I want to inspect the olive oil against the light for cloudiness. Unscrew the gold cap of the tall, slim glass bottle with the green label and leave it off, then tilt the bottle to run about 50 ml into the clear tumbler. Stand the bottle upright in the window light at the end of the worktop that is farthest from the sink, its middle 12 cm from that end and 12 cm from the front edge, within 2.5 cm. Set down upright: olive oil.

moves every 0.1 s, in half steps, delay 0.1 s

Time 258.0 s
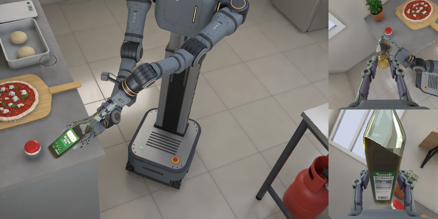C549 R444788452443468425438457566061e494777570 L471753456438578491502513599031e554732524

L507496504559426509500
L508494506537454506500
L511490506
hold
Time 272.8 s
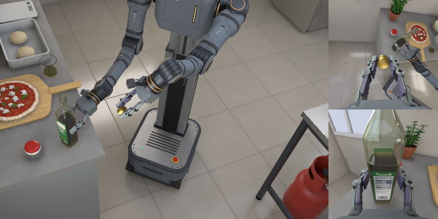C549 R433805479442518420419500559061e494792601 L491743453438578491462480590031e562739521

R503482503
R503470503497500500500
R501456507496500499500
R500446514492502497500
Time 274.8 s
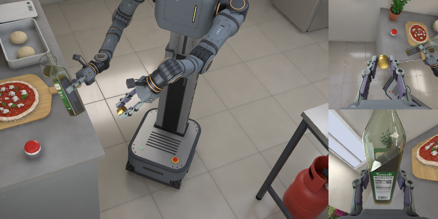C549 R426796520441505419442568546061e478785644 L491743453438578491462480590031e562739520

R499514565481502471500
R500514566481502471500
R499516568479502473500
R498516569479502473500
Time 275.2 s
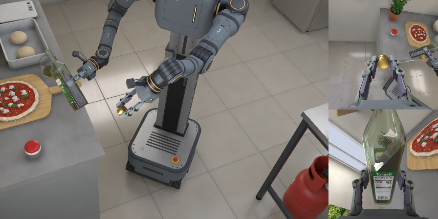C549 R426799531442505419454581538061e472777655 L491743453438578491462480590031e562739520

R496518571479502473500
R496520571479502473500
R498518566482500476500
R498514561483500477500
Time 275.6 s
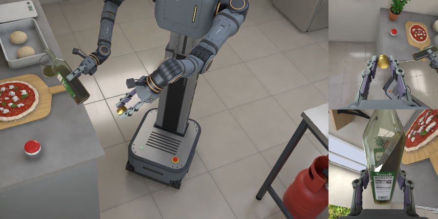C549 R425803542443505418468591528061e465768662 L491743453438578491462480590031e562739520

R499508545486498483500
R500504531490500487500
R501502518494500494500
R501498510
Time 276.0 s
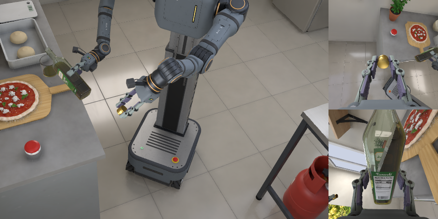C549 R425805549444505417478595521061e461760666 L491743453438578491462480590031e562739520

hold
hold
hold
R503494503494500494500
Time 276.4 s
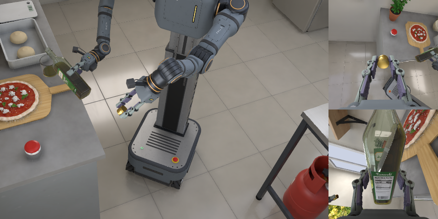C549 R424805549444505417478595520061e460760666 L491743453438578491462480590031e562739520

R503494503490500490500
R503494503485500484500
R503494503483500483500
R504494501482500481500
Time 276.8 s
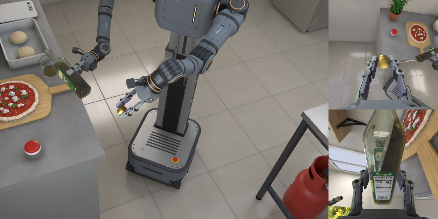C549 R424805549444504417484598515061e460760666 L491743453438578491462480590031e562739520

R504494501483500483500
R504494501485500484500
R503496503489502489500
R503496503492500494500
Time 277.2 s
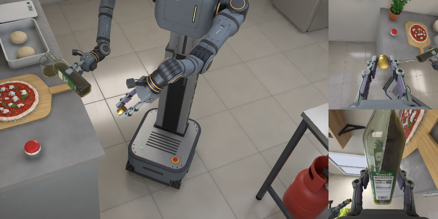C549 R424805549445502417494600506061e461761666 L491743453438578491462480590031e562739520

hold
R504494501497500500500
hold
hold
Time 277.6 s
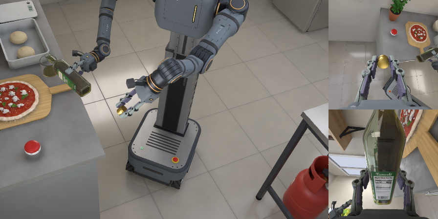C549 R424805550444501417496600504061e462762666 L491743453438578491462480590031e562739520

R503494503500500500500
R500492503503500503500
R499492504506502506500
R493488504514504512500
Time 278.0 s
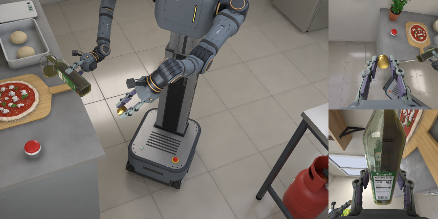C549 R424805550444501417496600504061e462761666 L491743453438578491462480590031e562739520

R487488507520508517500
R480484508527510524500
R476480510531512529500
R473478510535512530500
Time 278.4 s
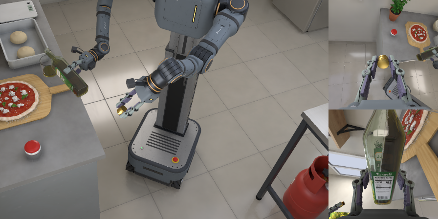C549 R421804550440505420486598517061e458758666 L491743453438578491462480590031e562739520

R473478510535512530500
R473480510535512530500
R473478510534514532500
R476478507534512532500
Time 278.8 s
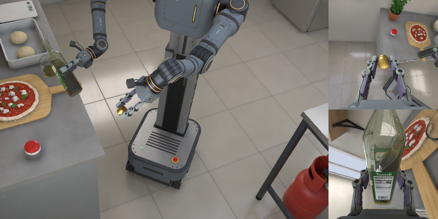C549 R416801552433511426472588538061e450751663 L491743453438578491462480590031e562739520

R479478501532510530500
R486478486531506529500
R495478469526502527500
R505478451522496523500
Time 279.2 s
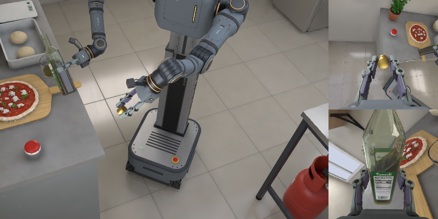C549 R412799551427512432460572556061e447750660 L491743453438578491462480590031e562739520

R514478437521492522500
R518476427520490520500
R521474421517488520500
R522472420515488519500
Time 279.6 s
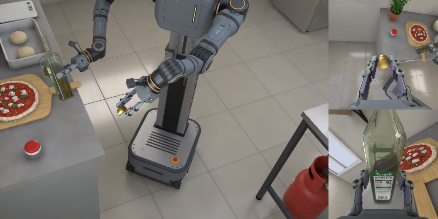C549 R413796541428512432450559564061e455763658 L491743453438578491462481590031e562739520

R524470418514488520500
R525468417514488520500
R528468414514488520500
R532466410514488520500
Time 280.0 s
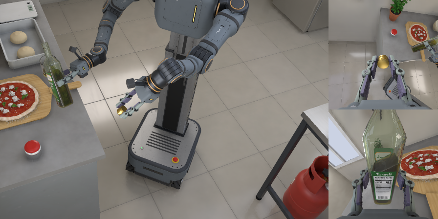C549 R416792527430511429440546566061e466777649 L491743453438578491462481590031e562739520

R535466407511488520500
R537468403511486520500
R540474397512486521500
R543484392517484523500
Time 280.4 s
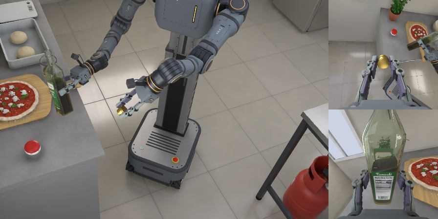C549 R420788511434509426432533565061e477788635 L491743453438578491462481590031e562739520

R545498389519484523500
R548518386524482522500
R550538388528482520500
R547552402528482517500
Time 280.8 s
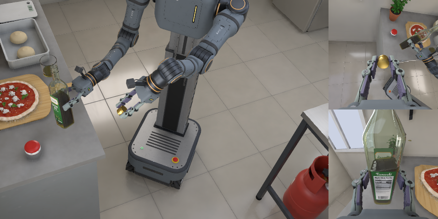C549 R427790493438511422424515563061e487793616 L491743453438578490462481590031e562739521

R539556423524484513500
R530550451517488509500
R520542475
R513532490
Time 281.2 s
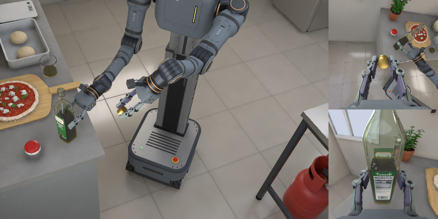C549 R432800480443517420418501558061e492792603 L491744453438578491462480590031e562739521

R507524499
R504516501
R503510503
hold
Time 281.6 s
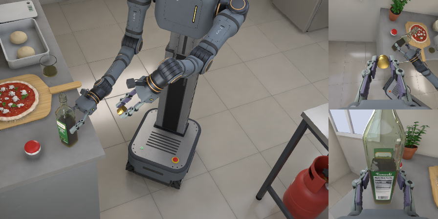C549 R433805479444517419418500557061e493792602 L491743453438578491462480590031e562739521

hold
hold
hold
R503500503500500500531
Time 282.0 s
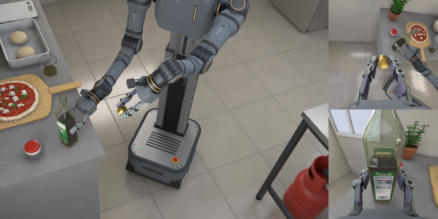C549 R433805479444517419418500557061e493792602 L491743453438578491462480590031e562739521

hold
R503500503
hold
hold
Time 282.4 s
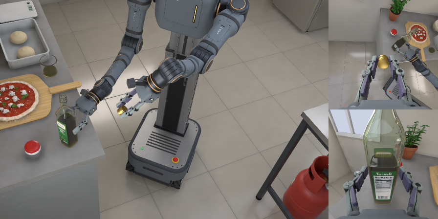C549 R433805479444517419418500557088e493792602 L491743453438578491462480590031e562739521

hold
R503498503
R507496510 L501500504500502503500
R515494521 L499502504498506507500
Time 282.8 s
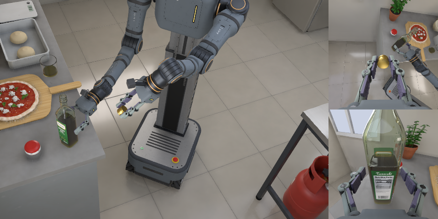C549 R433805479444517419418500557092e493792602 L491743453438578491462480590031e562739521

R529490539 L494508506496512515500
R542486557 L490512507494516523500
R548482573501500499500 L486518511492522532500
R546480581500500497500 L483518514490524538500
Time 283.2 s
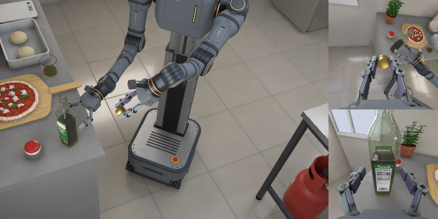C549 R437804485444517419418500557092e496793607 L490745453431572493470480593031e563742521

R531478575502498493500 L484520518490526541500
R517478564502496487500 L486518520488526542500
R504476544506490480500 L487518524488526542500
R501474527507482476500 L487518527488526542500
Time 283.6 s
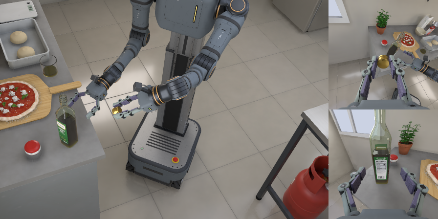C549 R442801497446521419417504556092e501794619 L487748456416554501489481597031e566750522

R508468511509474472500 L490516530488524542500
R518464502510468470500 L491516534488524542500
R531456495513464470500 L494516537489524544500
R538452491515462472500 L497516540489524544500
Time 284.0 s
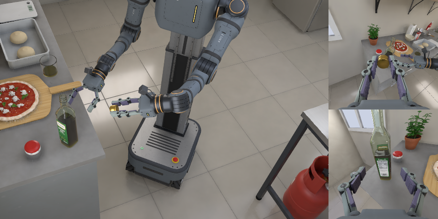C549 R443796499462533414412515544092e489793625 L485751461406533510506487599031e570757525

R544448491517460472500 L498516541488524545500
R545444492517460472500 L499518542488522545500
R544442496520460472500 L498518544488520545500
R542438501522460471468 L499520545488520545500
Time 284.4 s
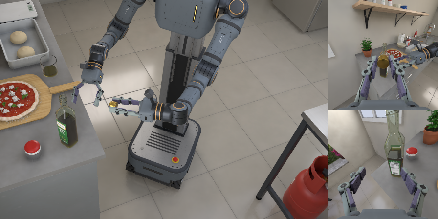C549 R450788497487545412407526527092e473789625 L484755467403510522522497598031e572763528

R538434508524462471500 L501520550488520545500
R535430513526464469500 L502520551488518545500
R534426517526466469500 L503520555488518545500
R535424522526468469500 L503520558487516546500
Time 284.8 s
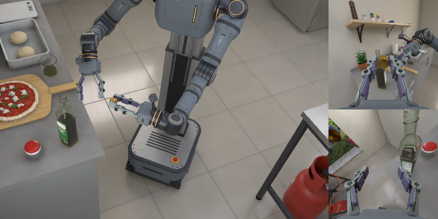C549 R456778498514557419409539512073e458781619 L483758475406487532531511595031e572766530

R538424527524468468500 L505518562487516546500
R542424529523468466500 L506516567488516548500
R545424529519466465500 L509512569488516548500
R546424530516464465500 L512510572488514548500
